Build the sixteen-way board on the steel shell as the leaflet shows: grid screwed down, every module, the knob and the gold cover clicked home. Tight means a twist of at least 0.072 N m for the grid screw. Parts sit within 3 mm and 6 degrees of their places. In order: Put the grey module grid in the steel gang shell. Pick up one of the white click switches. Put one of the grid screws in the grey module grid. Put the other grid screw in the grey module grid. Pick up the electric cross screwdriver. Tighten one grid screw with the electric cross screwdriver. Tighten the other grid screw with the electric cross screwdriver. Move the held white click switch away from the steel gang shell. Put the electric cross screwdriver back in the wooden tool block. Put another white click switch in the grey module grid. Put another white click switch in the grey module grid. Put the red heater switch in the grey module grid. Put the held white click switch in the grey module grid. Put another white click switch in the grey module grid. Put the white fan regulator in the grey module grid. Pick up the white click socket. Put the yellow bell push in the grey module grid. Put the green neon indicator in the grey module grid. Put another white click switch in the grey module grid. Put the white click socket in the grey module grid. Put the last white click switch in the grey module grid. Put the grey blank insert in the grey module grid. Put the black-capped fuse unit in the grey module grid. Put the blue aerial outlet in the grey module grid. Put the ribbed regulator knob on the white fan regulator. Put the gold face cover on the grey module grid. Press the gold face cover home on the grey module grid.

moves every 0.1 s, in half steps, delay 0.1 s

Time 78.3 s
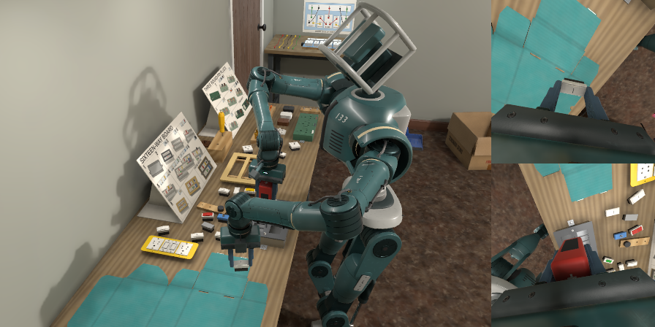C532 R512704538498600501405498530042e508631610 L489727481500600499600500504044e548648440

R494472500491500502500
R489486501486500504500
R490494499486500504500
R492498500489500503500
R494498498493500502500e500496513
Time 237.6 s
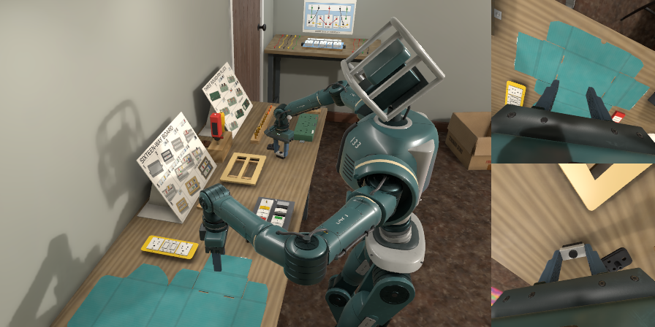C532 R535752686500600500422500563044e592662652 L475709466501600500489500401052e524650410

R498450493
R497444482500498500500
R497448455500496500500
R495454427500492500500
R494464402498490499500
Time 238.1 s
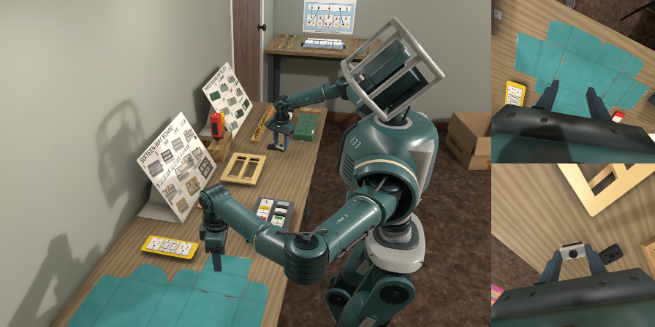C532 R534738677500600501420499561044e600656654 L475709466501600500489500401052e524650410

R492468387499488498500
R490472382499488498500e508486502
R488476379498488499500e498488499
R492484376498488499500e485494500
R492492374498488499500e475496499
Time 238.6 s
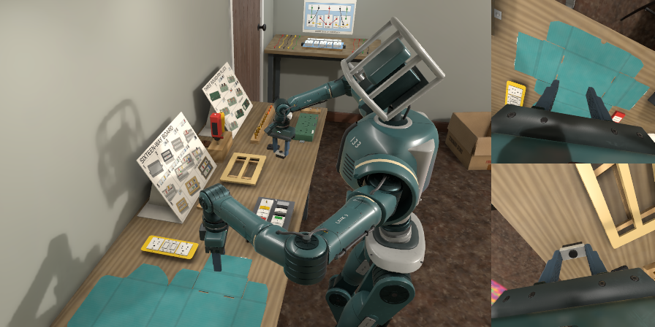C532 R532731645500600501414500551044e602653654 L475709466501600500489500401052e524649410

R492496376500488500500
R490500376500488500500
R490502374498488499500
R490502374498488499500
R492502376498488499500e421500478
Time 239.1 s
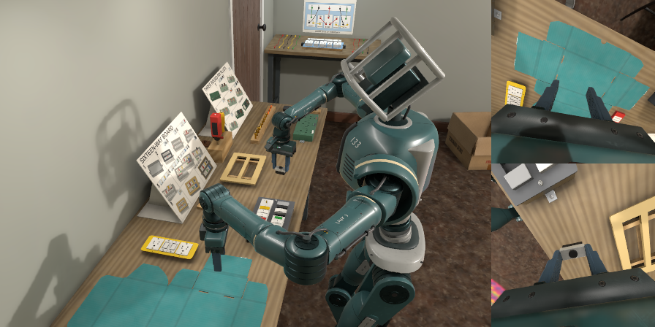C532 R529730612500600501409500542044e588654652 L475709466501600500489500401052e524649410

R492506376500488500500
R489512378500488500500
R491518378498488499500
R492518383498488501500
R493518391499490502500
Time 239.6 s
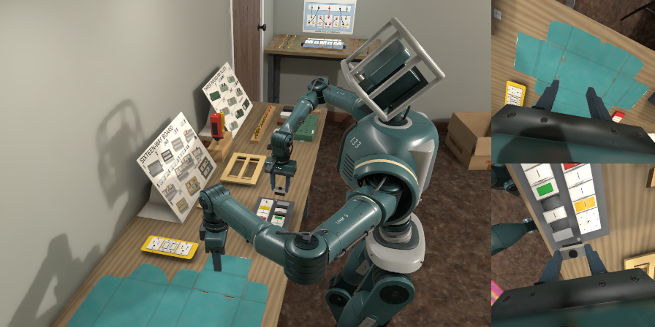C532 R527733582501600501405500532044e568656644 L475709466501600500489500401052e524649410

R494516408500490500500e430516441
R494512429500492500500e446506450
R495508455
R497504474498498501500
R499500489
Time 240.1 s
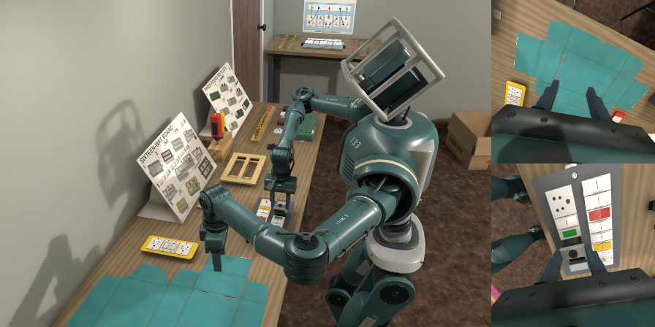C532 R525737563500600500403500526044e551660629 L475709466501600500489500401052e524649410

R501500498
hold
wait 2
R500512500
R499522502
R501526502
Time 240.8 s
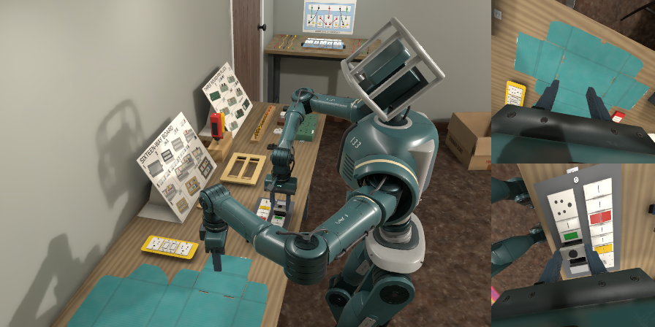C532 R525738562500600500403500526044e551662629 L475709466501600500489500401052e524649410

R500522500
R500516500
R500510500
R500506500502500501500
hold
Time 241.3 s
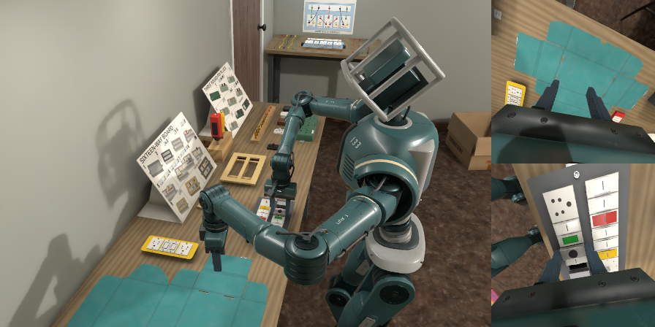C532 R525743562500600500403500526044e551664629 L475709466501600500489500401052e524649410

hold
hold
R501510502
R501524502
R501532502
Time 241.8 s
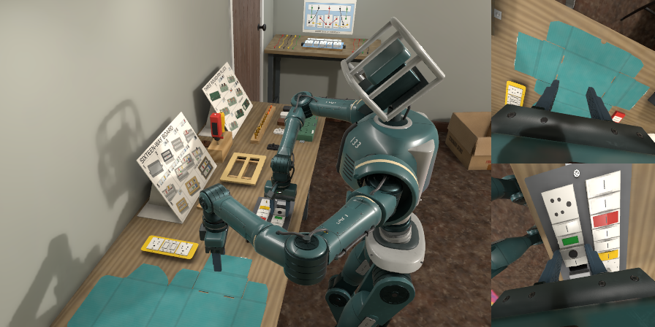C532 R525745562499600500403499525044e550665628 L475709466501600500489500401052e524649410

R501534502
R503536503
R503534503
R503518503
R503506503
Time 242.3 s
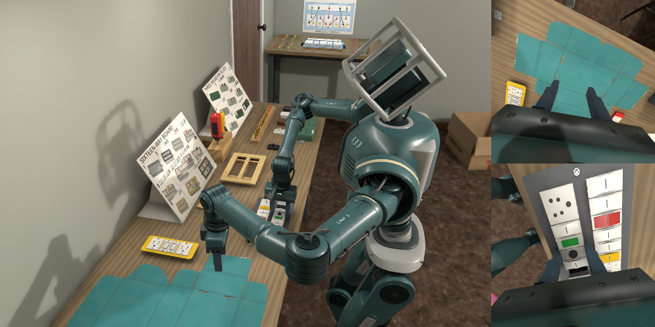C532 R525745562499600500403499526044e550665628 L475709466500600500489500401052e524649410

R503502503
hold
hold
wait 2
R503498503
R503496503
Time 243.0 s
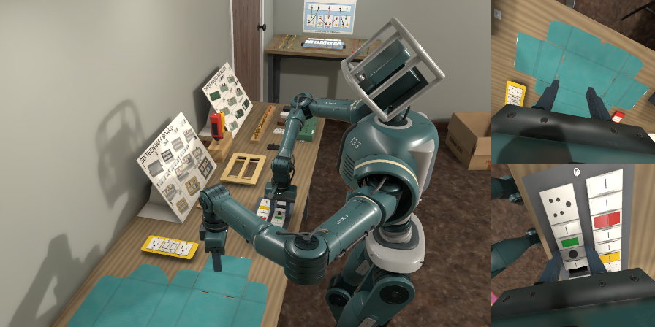C532 R525745562499600500403499526044e551665628 L475709466501600500489500401052e524649410

hold
hold
hold
R500500500500500500500
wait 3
R502500501500500500510
R502500501500500500509
hold
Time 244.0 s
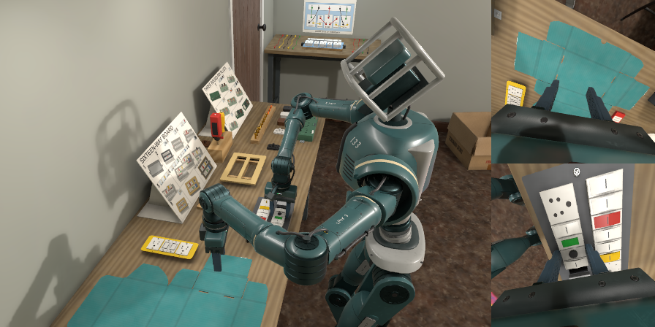C532 R525745562499600500403499526053e551665628 L475709466501600500489500401052e524649410

hold
R500494500
R500480500501500498500
R498466501
R492458500
R477458501498500499520
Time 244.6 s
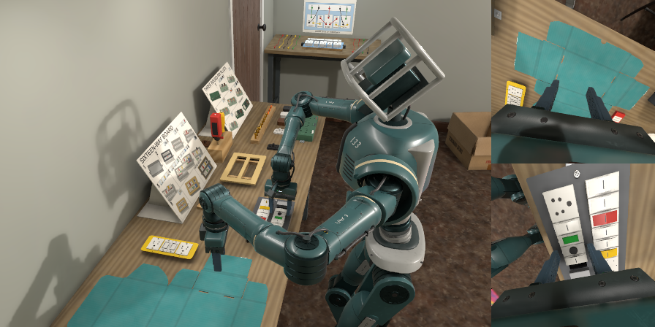C532 R525740563500600501403499526053e551662629 L475709466501600500489500401052e524649410

R455472505
R426490509500502500500
R405506511
R392516511500502500500
R385520513500502500500
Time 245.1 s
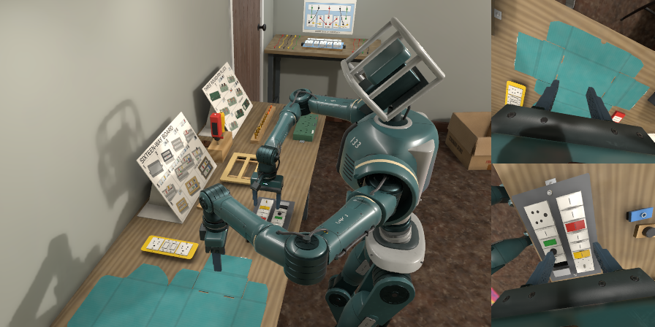C532 R507736565500600500404500526073e546661623 L475709466501600500489500401052e524649410

R387520514
R392518511499502502500
R405516511
R424512510501502502500
R444510506
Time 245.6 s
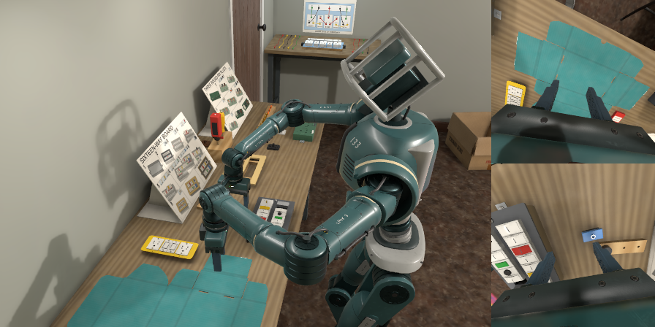C532 R482741568501600500404501528073e539665611 L475709466500600500489500401052e524649410

R463506504
R480504502
hold
hold
hold
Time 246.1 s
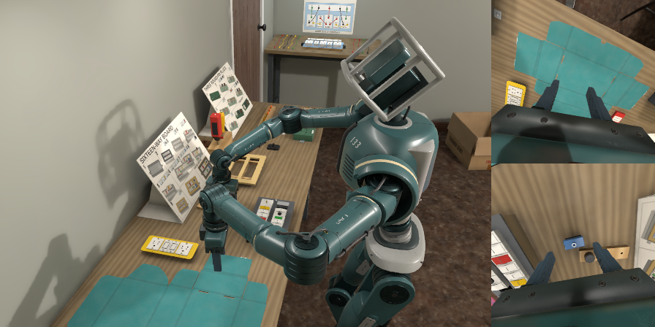C532 R473742569500600500404500529073e536667603 L475709466501600500489500401052e524649410

hold
hold
R498518501500498500486
R498536501
R499544502500498500500
R499538502500498500500
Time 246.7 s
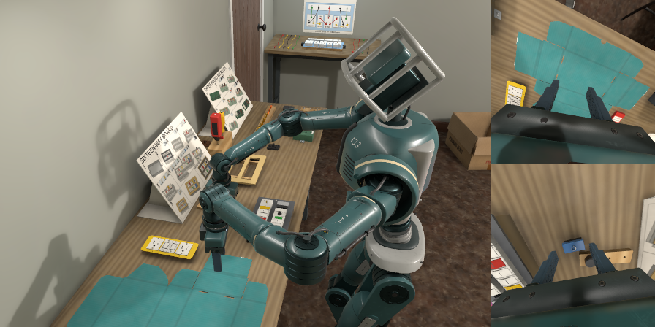C532 R472748569500600500404500528059e536671601 L475709466501600500489500401052e524649410

R500530500
R498518499
hold
R500502500
hold
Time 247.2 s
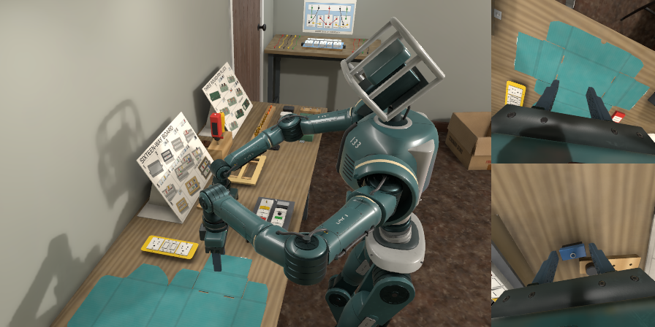C532 R472753569500600500404500527059e536673599 L475709466501600500489500401052e524649410

R499500502500500500471
hold
hold
hold
hold
hold
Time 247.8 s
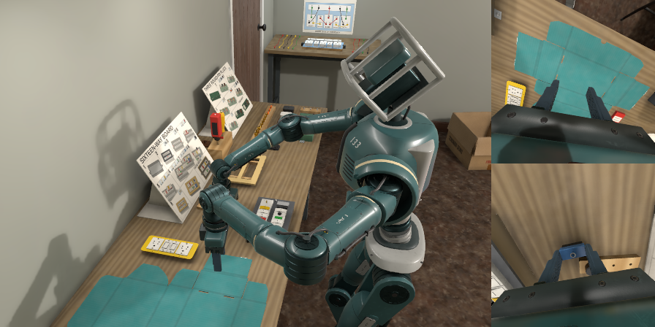C532 R472753569500600500404500527044e536673599 L475709466501600500489500401052e524649410

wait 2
R501482498
R502462499
R506446502
R516440501
R541436504
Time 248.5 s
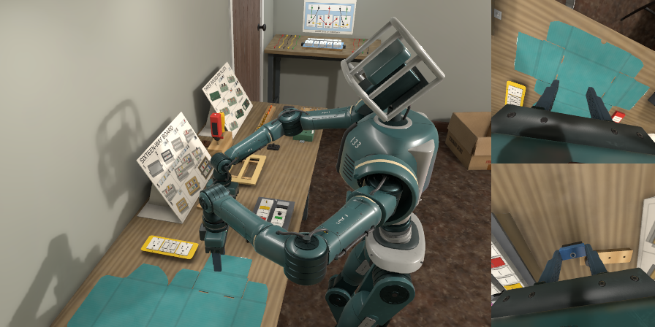C532 R474743569500600500404500527044e536667605 L475709466501600500489500401052e524649410

R565438505e526454573
R591448509e536458580
R610462508e543464578
R620480509
R622496510499498498500
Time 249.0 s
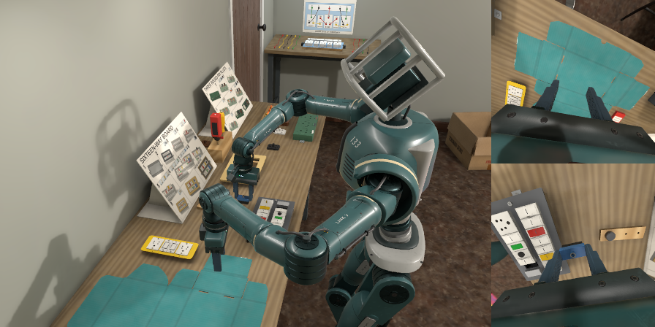C532 R498730571499600500404499527044e547657625 L475709466501600500489500401052e524649410

R620512509
R612522509
R592526507
R572524505
R545516503
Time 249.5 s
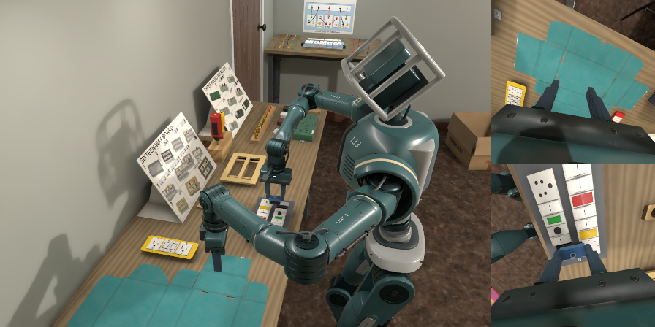C532 R525735573499600500403499526044e558659637 L475709466501600500489500401052e524649410

R527510502
R512506502
hold
R500500500
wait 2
R498512501
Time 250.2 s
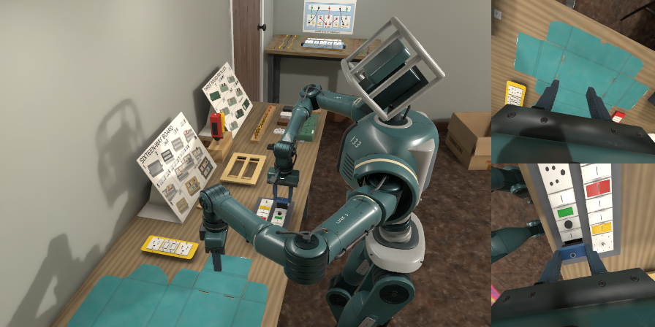C532 R528736573500600500403500526044e560660638 L475709466501600500489500401052e524649410

R498522501500498500500
R499526502
R500524500
R500518500
R500510500
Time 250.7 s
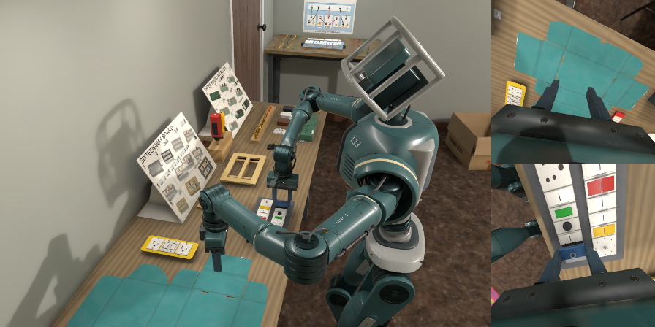C532 R528742574500600500403500525044e559663637 L475709466501600500489500401052e524649410

R500504500
R500502500
hold
hold
R501514498
R501526498
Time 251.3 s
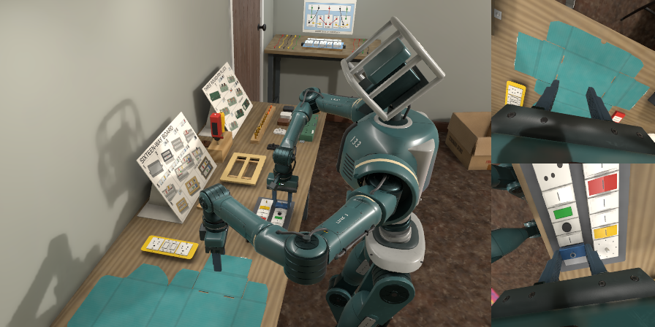C532 R528743574500600500403500525044e559664637 L475709466501600500489500401052e524649410

R501534498e492512491
R500532500
R500534500
hold
R501518498
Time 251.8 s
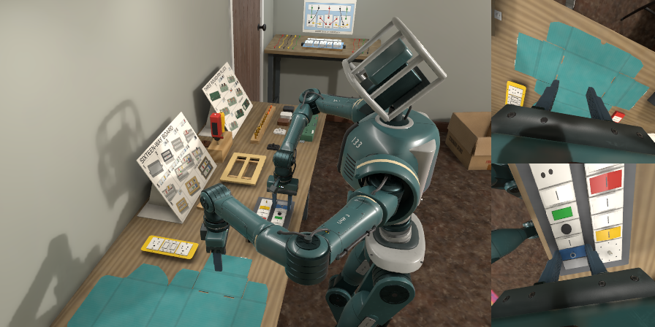C532 R528746573500600500403500525044e559664636 L475709466500600500489500401052e524649410

R501504498
R501500498
hold
hold
hold
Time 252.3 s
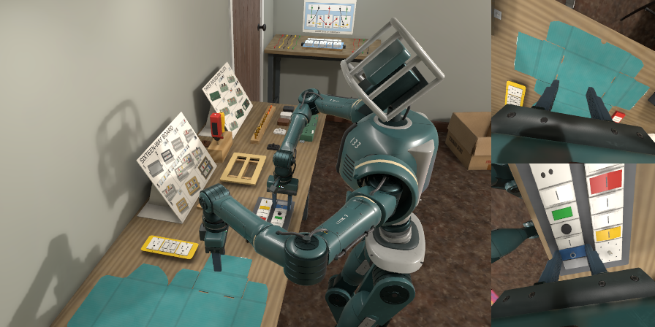C532 R528746573500600500403500525044e559664636 L475709466501600500489500401052e524650410

hold
R501496498
hold
R501494498
hold
hold
R500500500500500500500
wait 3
R500500500500500500510
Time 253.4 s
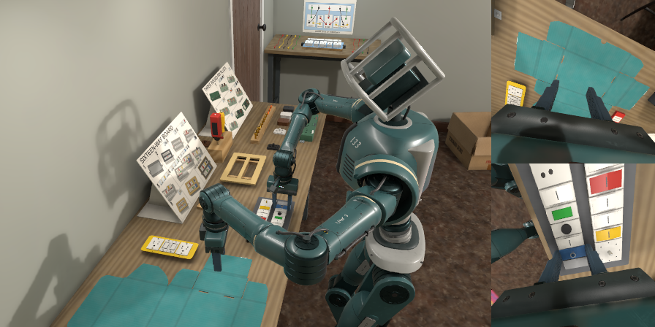C532 R528746573500600500403500525044e559664636 L475709466501600500489500401052e524649410

R500500500500500500509
hold
hold
R500494500
R500478500
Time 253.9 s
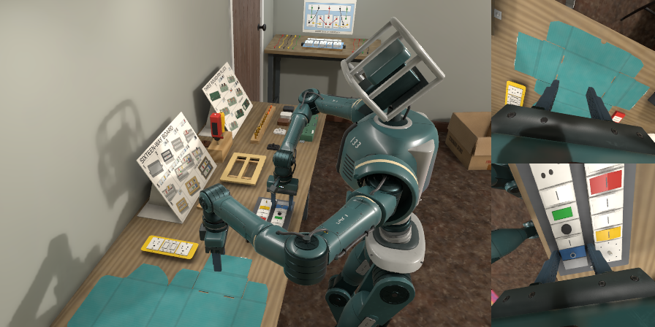C532 R528745573500600500403500525053e559664636 L475709466501600500489500401052e524650410

R496462499
R489452501
R470454503500502500500
R439466509500506500500
R411482511500508500500
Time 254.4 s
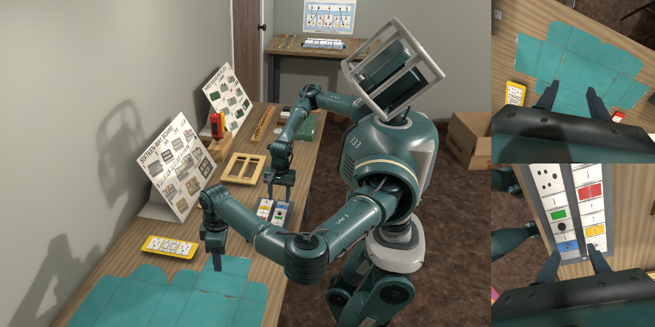C532 R521735574500600500404500527053e558659636 L475709466500600500489500401052e524649410

R389492514500508500500
R376498517500508500500
R373504518500510500500
R376512517499510502500e452510439
R385524515499508502500e452516431
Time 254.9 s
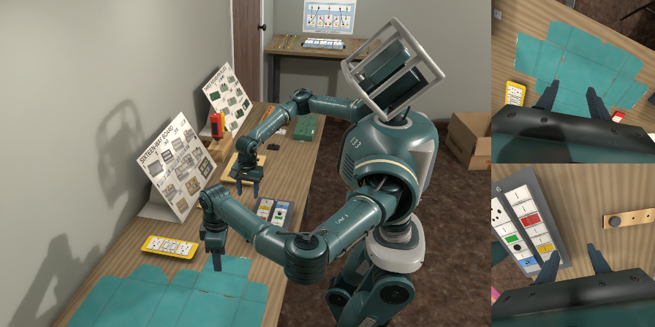C532 R489735579501600500406501535053e546661624 L475709466500600500489500401052e524649410

R400532514501508502500
R417534510501506502500
R439530509501504502500
R463520505501504502500
R480512504
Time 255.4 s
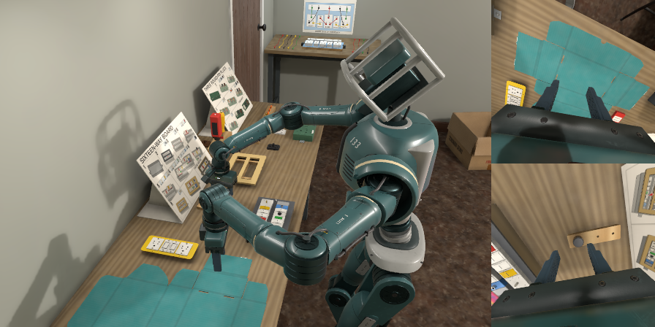C532 R470742581501600500408501540053e538666609 L475709466501600500489500401052e524650410

hold
hold
R500502500
hold
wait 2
R499512502500500500487
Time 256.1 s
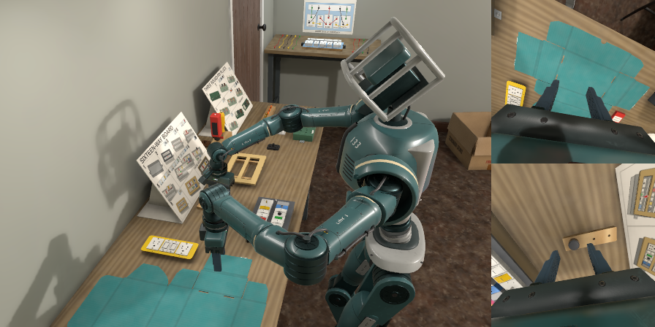C532 R469743582500600500409500541053e537667606 L475709466501600500489500401052e524650410

R499524504
R501534504
R501534504
R501532502
R500526500
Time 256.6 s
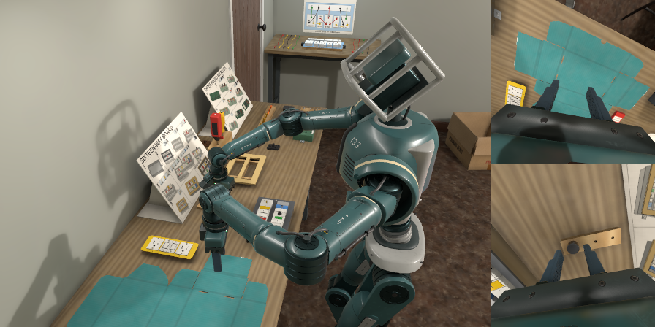C532 R469750583500600500409500541040e537672603 L475709466501600500489500401052e524650410

R498516499
R500510500
hold
hold
hold
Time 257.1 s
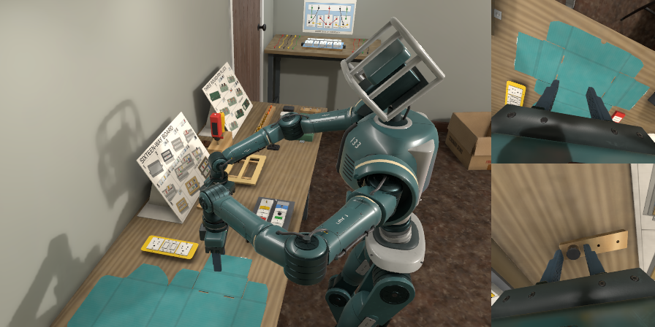C532 R469753583500600500409500541040e537673602 L475709466501600500489500401052e524650410

R500500500500500500470
hold
hold
hold
hold
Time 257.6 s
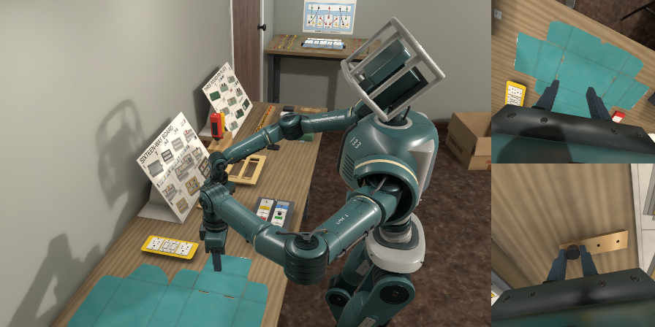C532 R469753583500600500409500541025e537673602 L475709466501600500489500401052e524650410

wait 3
R500482500
R500464500
R506450500
R517446499501498498500
R544452499501494498500
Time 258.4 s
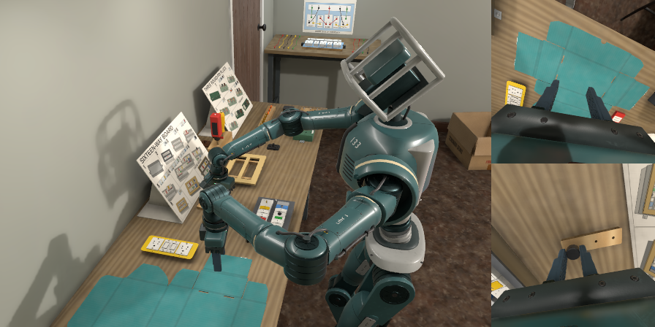C532 R470745583500600500409500541025e538667608 L475709466501600500489500401052e524650410

R572462497498492499500
R599472497498490499500
R614478495499488498500
R619482492501488498500
R614484495501490498500
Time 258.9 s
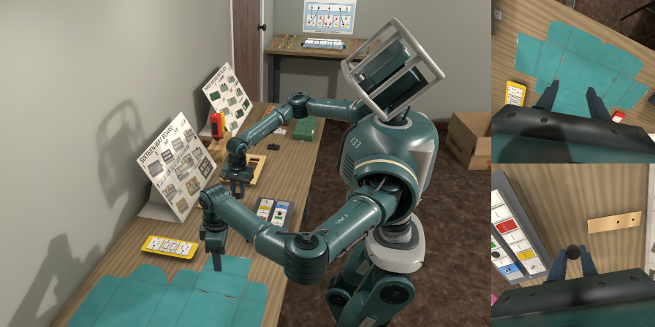C532 R493736581499600500405499532025e550660629 L475709466501600500489500401052e524650410

R595488495499490498500
R575490495499492498500
R547494497
R525496499501498498500
R511500499
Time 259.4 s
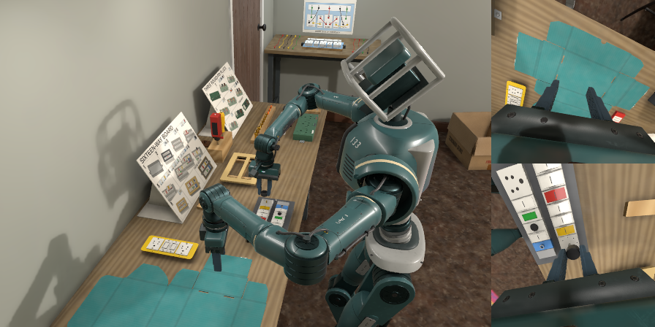C532 R513733580500600500403500526025e558658636 L475709466501600500489500401052e524650410

hold
hold
R500500500
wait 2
R500516500e497502497
R502534501e497508497
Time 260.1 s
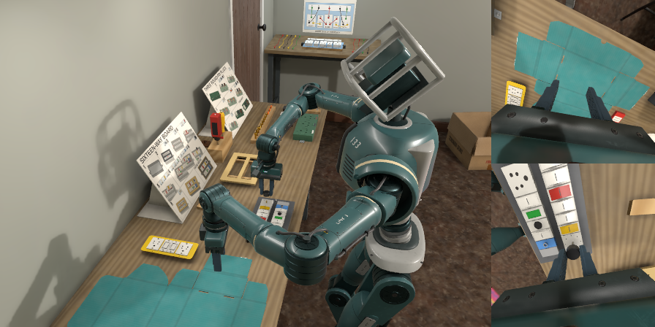C532 R514733580500600500403500526025e558658636 L475709466501600500489500401052e524650410

R502538501
R500530500
R500520500498498501500
R500510500
R500504500500500500500
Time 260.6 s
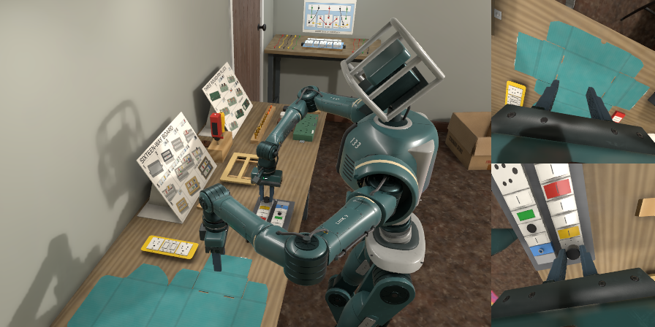C532 R514741580500600499403500525025e558661636 L475709466501600500489500401052e524650410

hold
hold
hold
R500506500
R502514501
R502520501
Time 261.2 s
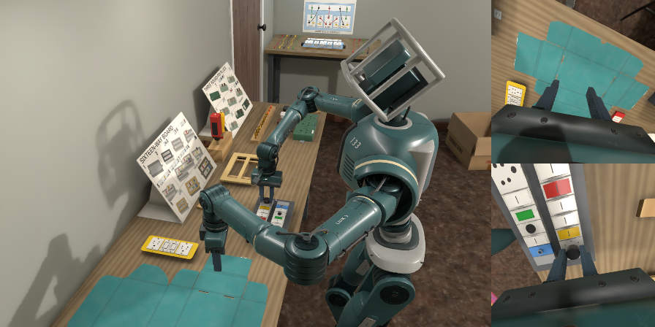C532 R514742580500600500403500525025e557662635 L475709466501600500489500401052e524650410

R502526501
R502528501
R502524501
R502514501
R502504501
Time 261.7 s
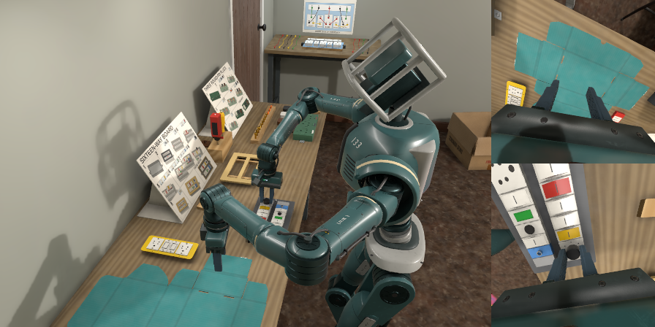C532 R514743580500600500403500525025e557662635 L475709466500600500489500401052e524650410

R502500501
hold
hold
hold
hold
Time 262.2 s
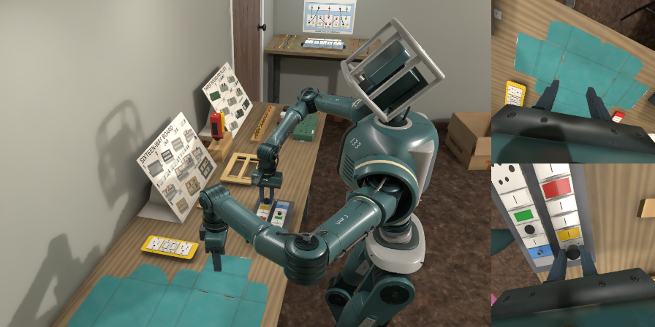C532 R514743580500600500403500525025e557662635 L475709466501600500489500401052e524650410

R502498501
R502496501
hold
hold
hold
R500500500500500500500
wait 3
R502500501500500500510
R502500501500500500509
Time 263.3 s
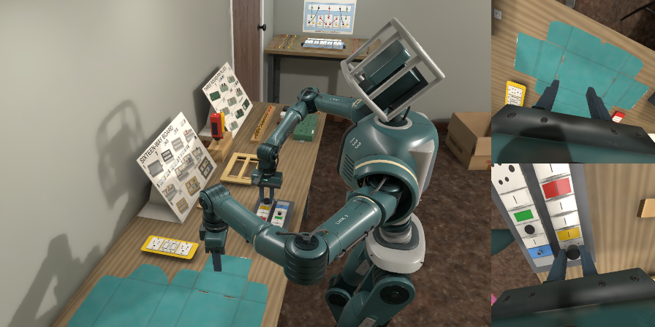C532 R514743580500600500403500525026e557662635 L475709466501600500489500401052e524650410

hold
hold
R498492499
R498478499
R499462504
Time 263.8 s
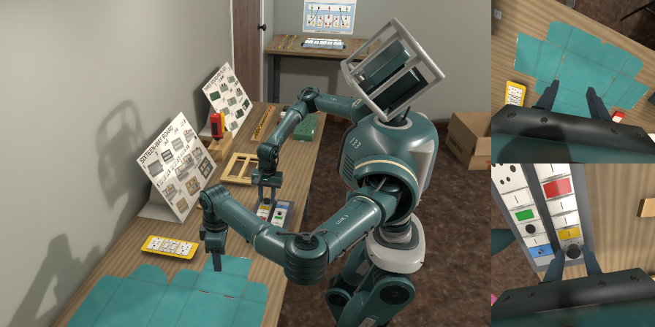C532 R514741580500600500403500525034e558662636 L475709466501600500489500401052e524650410

R496454513
R490458533499500498496
R480476565
R472492594500500500500
R466506613
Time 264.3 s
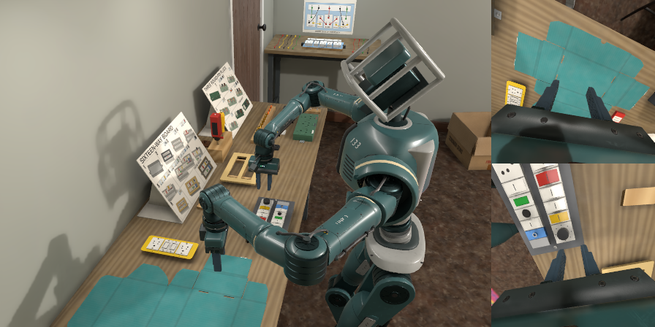C532 R510732593500600499403500525030e564657641 L475709466501600500489500401052e524650410

R462512624
R463514629
R464514627
R462512626502498501500e500502500
R462512624
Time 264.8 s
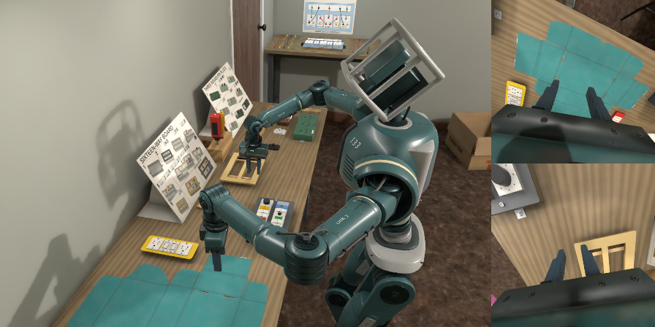C532 R500736626500600499403501525030e569659644 L475709466500600500489500401052e524650410

R462512620
R467512609
R473510590
R478508566502498501500
R485504543
